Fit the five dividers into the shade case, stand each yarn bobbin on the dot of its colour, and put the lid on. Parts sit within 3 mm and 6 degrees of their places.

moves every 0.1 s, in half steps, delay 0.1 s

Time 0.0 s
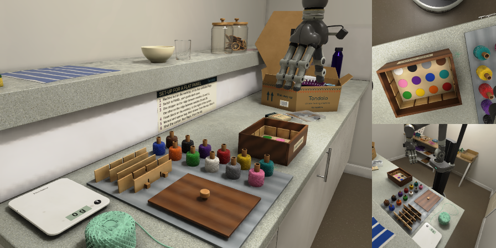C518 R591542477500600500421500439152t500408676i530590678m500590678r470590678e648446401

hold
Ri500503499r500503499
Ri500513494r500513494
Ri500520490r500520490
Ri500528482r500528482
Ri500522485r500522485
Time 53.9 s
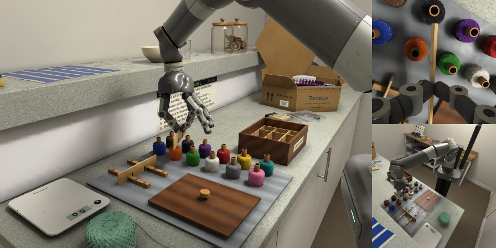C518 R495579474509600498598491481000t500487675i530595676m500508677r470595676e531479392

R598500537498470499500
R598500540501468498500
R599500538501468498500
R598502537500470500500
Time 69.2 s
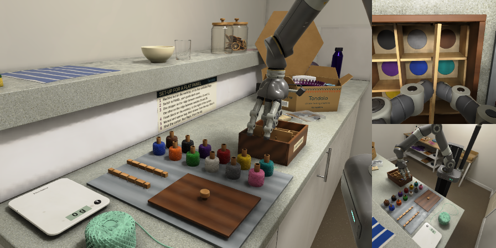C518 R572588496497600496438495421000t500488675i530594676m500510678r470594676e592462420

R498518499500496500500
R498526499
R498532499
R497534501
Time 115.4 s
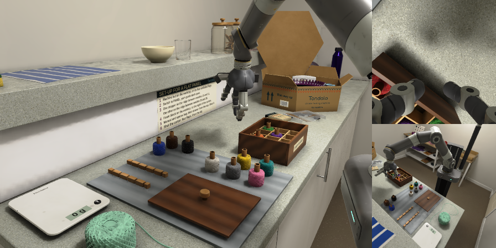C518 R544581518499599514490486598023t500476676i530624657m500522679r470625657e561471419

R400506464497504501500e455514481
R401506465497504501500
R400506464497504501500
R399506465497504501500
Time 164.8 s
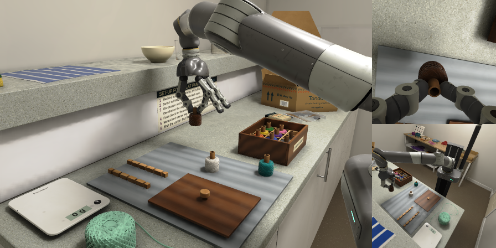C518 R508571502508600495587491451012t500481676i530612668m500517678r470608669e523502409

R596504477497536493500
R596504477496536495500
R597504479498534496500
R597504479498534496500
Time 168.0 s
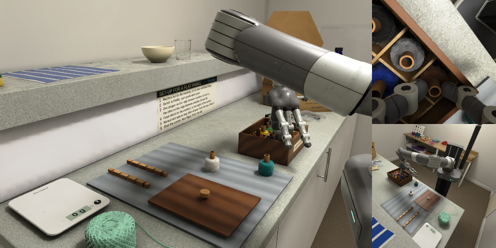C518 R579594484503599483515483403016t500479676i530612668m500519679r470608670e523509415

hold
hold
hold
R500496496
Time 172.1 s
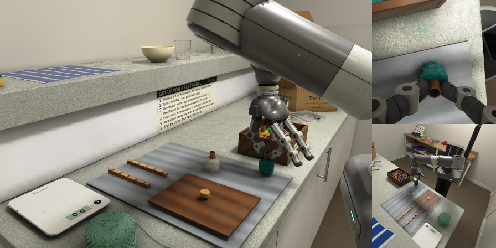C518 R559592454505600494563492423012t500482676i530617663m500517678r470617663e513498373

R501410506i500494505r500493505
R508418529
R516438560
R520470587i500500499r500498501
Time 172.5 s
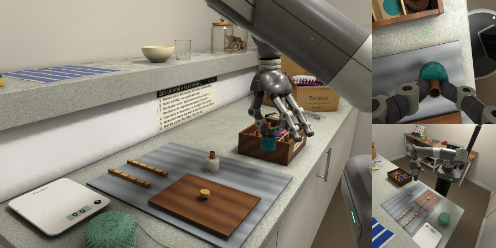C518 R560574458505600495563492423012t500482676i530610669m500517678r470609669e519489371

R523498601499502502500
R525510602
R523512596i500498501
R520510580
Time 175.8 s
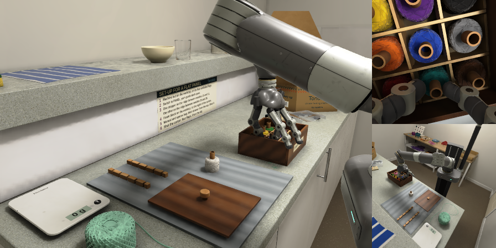C518 R568595490505600494563493423021t500477676i530611667m500521678r470611667e522503408

Ri500505495r500505495
Ri500505496r500505496
R501494498i500504497r500507494
R501470498r500507494
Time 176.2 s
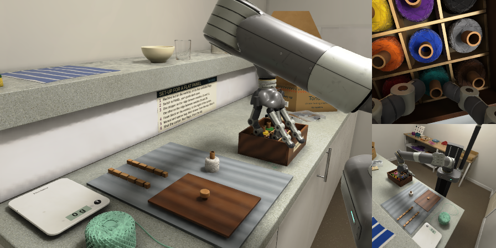C518 R568595490505600494563493423021t500476676i530617664m500521678r470617664e522503408

R497444498i500505496
R479432489500496500500i500505495r500504496
R457436474500492500500t500499500i500504496m500501500
R435466460498486499500i500504496r500504497
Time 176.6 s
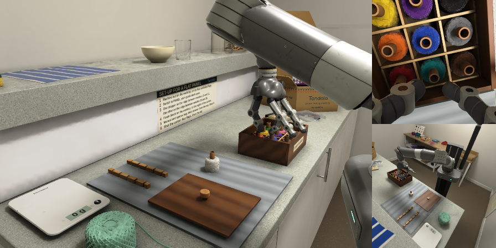C518 R566584489505600495564493423021t500476676i530621660m500521678r470622660e523497404

R418498449498484499500i500503497r500503497
R411512447498482499500m500501500r500503497
R412512445500482500500
R412510445499482502500i500503497e480508432
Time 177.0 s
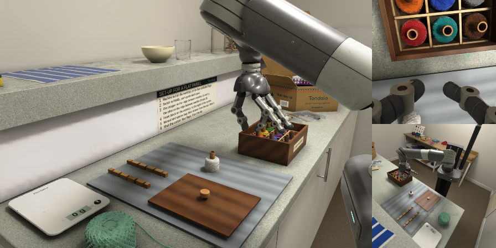C518 R549581479506600495572492432023t500476676i530620661m500522678r470624657e519494389

R412510445497482501500
R412512448498482499500i500503497
R416510450500482500500i500503497
R432508458499486502500i500503497
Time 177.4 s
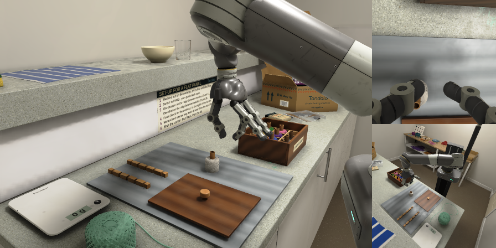C518 R529584467507600496581492442024t500476676i530618662m500523678r470625657e514496374

R451506468499490502500i500503497
R474504485499494502500
hold
Ri500506495
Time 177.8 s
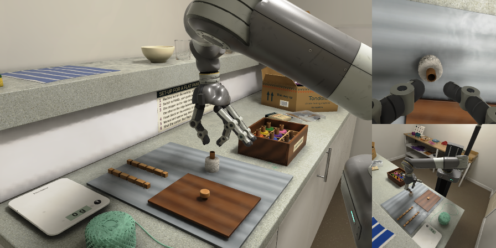C518 R518585460507600496586492449024t500476676i530616665m500523678r470625657e514497366

Ri500506495
R500502500
R500522500i500505496
R502544501i500505496
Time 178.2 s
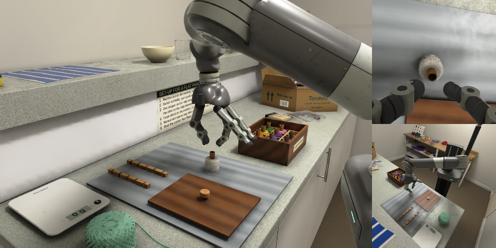C518 R517585460507600496586492449024t500476676i530618663m500523678r470625657e514497366

R501548503i500505496
R502538501i500504496
R501522498
Ri500503497
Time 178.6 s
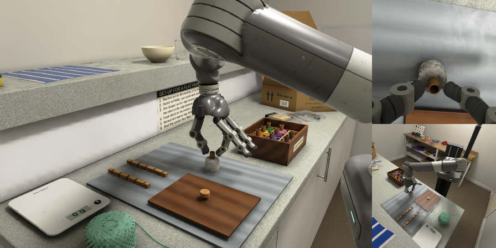C518 R518594460507600496586492449024t500476676i530622659m500523678r470625657e511502368

Ri500505496
Rt500504500i500504497m500495500
Rt500505500
Rt500505500m500495500
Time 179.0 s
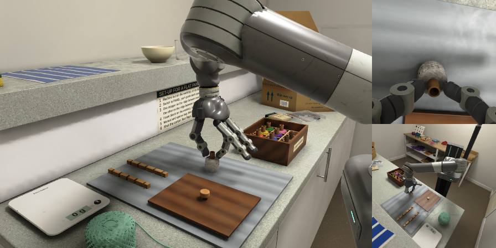C518 R518595460507600496586492449023t500476676i530624657m500522678r470625657e511502367

Rt500505500m500494500
Rt500505500m500495500
Rt500501499m500498499
Rt500503498i500499501m500495497r500496503
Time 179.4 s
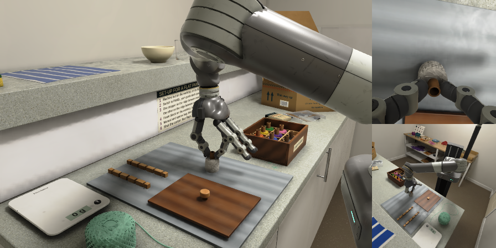C518 R518595460507600496586492449013t500481676i530623658m500517679r470625657e511502367

Ri500496503m500494497r500493506
R500496500t500504499i500495504r500493506
R500474500i500495504r500493506
R500448500i500493505r500492506
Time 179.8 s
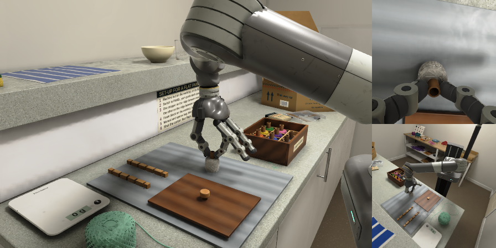C518 R518595460507600496586492449012t500481675i530619662m500516678r470619662e511502367

R502422501
R507408504i500494504r500495503
R529416519498494499500i500495504r500496502
R551436535498486496500
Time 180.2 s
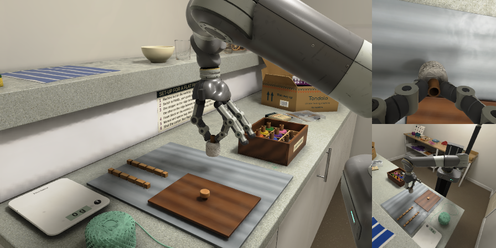C518 R518579461507600496586493449012t500481676i530613666m500516678r470611667e516493366

R573466550498482496500e522470550
R584492557498480499500i500500499r500499501e518480560
R590504560499480497500i500502498
R590504560499478497500i500501499
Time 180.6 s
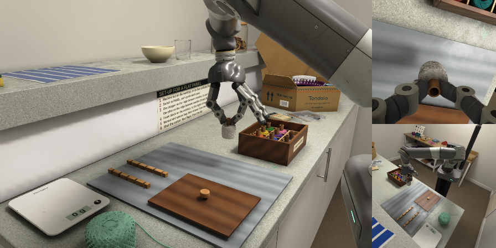C518 R533570471509600496592490461012t500481676i530609669m500516678r470609669e521485376

R591504559499478497500i500498501
R591504559499480497500
R589504558502480497500
R588504559502478497500
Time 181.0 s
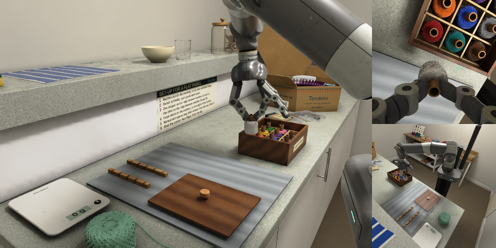C518 R554572484511599496597488477012t500481676i530608669m500516678r470608669e528482392

R589502558500478496500
R590502560502480497500
R588504559502480497500
R587504557502478497500
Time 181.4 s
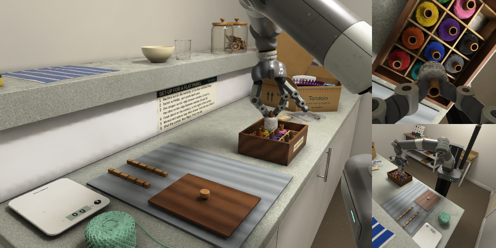C518 R574572497514599499599486494012t500481676i530608669m500516678r470608669e536481406

R589504558502478497500
R586502556501480498500
R570502546501484498500
R550502533502488497500
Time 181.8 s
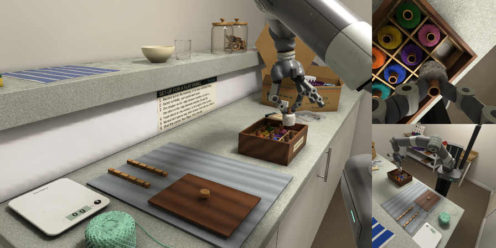C518 R594573510516599501598484510012t500481676i530608669m500516678r470608669e547482420

R522500517
hold
R500498500
R500500500
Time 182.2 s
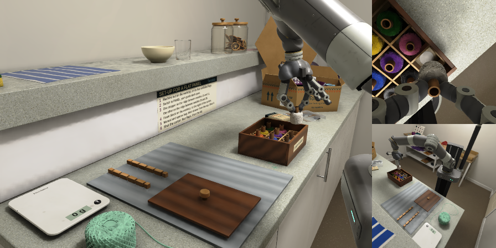C518 R601573514517598502597483515012t500481676i530608669m500516678r470608669e551483425

R500502500
R498512499502500501500e493508500
R499524497
R499540497
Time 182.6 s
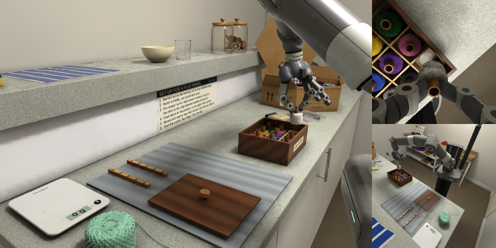C518 R601575514517599503597483515012t500481676i530608669m500516678r470608669e550483425

R500552500
R500554500
R500552500
R501544498
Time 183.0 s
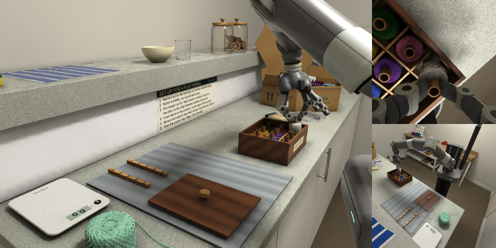C518 R601585514517599503597483515012t500481676i530608669m500516678r470608669e548488427

R501534498
R498522499
R498514499m500496499
R500506500t500501500m500499500
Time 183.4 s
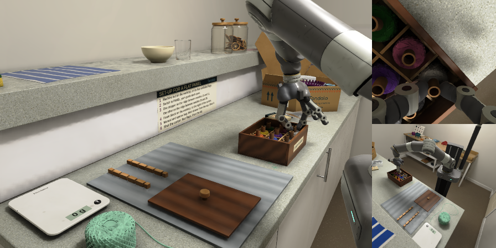C518 R601593514517599503597483515012t500481676i530608669m500516678r470608669e548491429

Rt500499500m500501500
Rt500497500m500502500
Rt500496500m500502500
Rt500497500
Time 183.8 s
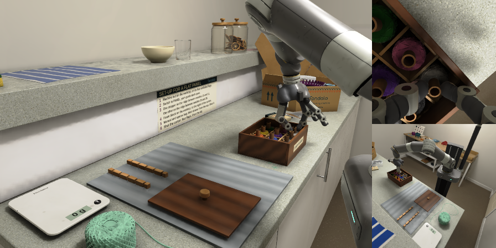C518 R601594514517599503597483515015t500480676i530608669m500518678r470608669e547491429

hold
hold
hold
hold
R504496500
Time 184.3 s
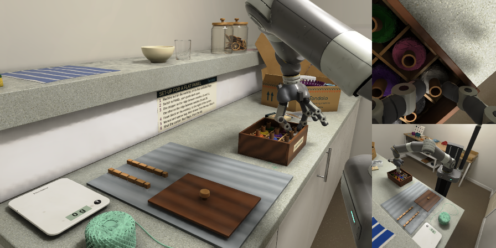C518 R601594514517599503597483515019t500478676i530608669m500520678r470608669e547491429

R509494501
R509486501i500501499r500501499
R504476500
R499450497i500502499r500502499
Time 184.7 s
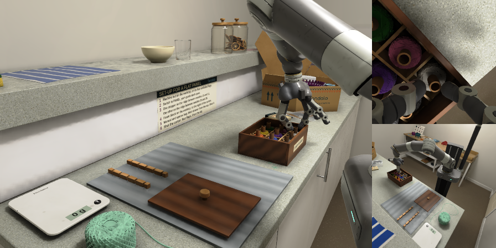C518 R603592514517599503597483515019t500478676i530608669m500520678r470608669e548490429

R490432489500498500500t500497500i500509494m500504500r500509494
R467446462500492500500t500492500i500511493m500509500r500511492
R442474436499486502500i500512491r500511491
R429496423499482502500i500508494r500508493e467462422
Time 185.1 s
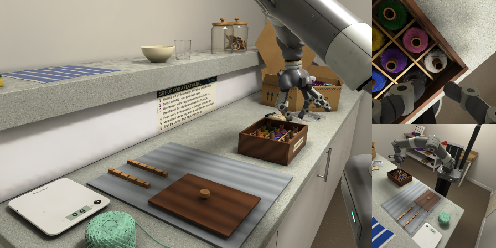C518 R598580508516599504597483519028t500474676i530618663m500525678r470617663e548483422

R430506421499482502500i500504496r500506496
R430508421497482501500i500505496
R430508421496484502500r500502499
R428508420498484503500
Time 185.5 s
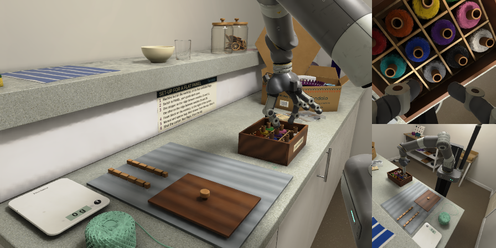C518 R581581491514599506593484533035t500470676i530623659m500528678r470624657e542474404

R429508423499482502500i500501499
R429508423497482501500
R429508423496484502500
R430510421496484502500
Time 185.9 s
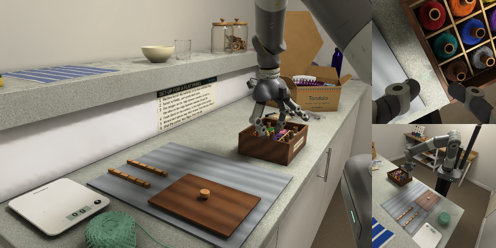C518 R565583474512599507588486545035t500470676i530625657m500528678r470625657e540468385

R430508421497482501500e500488426
R430508421497482501500e504492428
R429508423496484502500e509492434
R430508424498482503500
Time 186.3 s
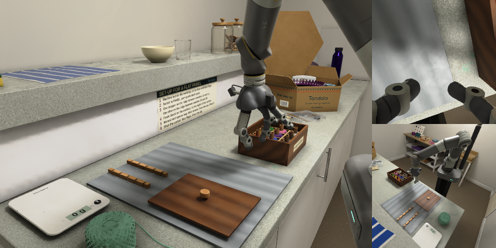C518 R549585456510599508581487557035t500470676i530625657m500528678r470625657e541465368

R429508423498482503500
R430508421497484501500
R430508424497484501500
R429508423496482502500
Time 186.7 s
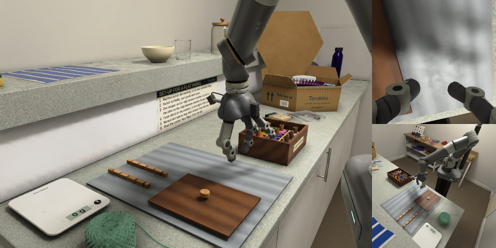C518 R532587439508599508573489567035t500470676i530625657m500528678r470625657e543464354

R430508421496482502500
R431508422496482502500
R434508426497484501500
R445506441499488502500
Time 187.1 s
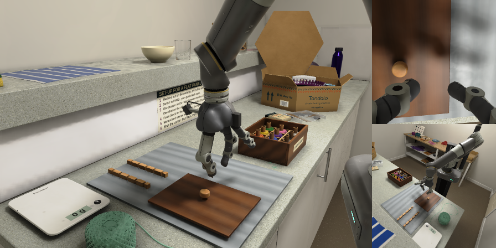C518 R516588421506600507563491577035t500470676i530625657m500528678r470625657e546464343

R459504457499490502500
R478502479
hold
R500500500
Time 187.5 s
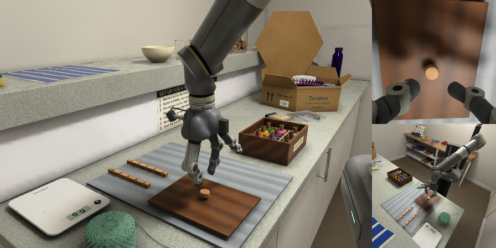C518 R509589414506600507559491580035t500470676i530625657m500528678r470625657e546466337

hold
R500504500
R501530503
R502554504
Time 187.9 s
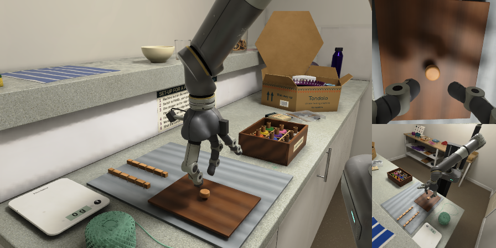C518 R509590414505600507559491580035t500470676i530625657m500528678r470625657e546466338

R501558503
R500550500
R503528499
hold
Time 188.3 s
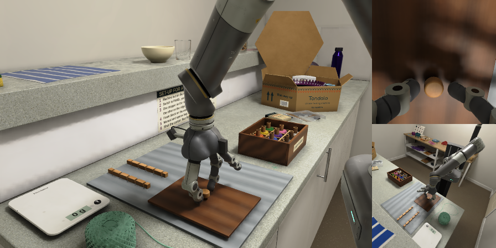C518 R509602414506600507559491580035t500470676i530625657m500528678r470625657e539471340

R500500500
Rt500504500m500495500
Rt500505500m500494500
Rt500505500
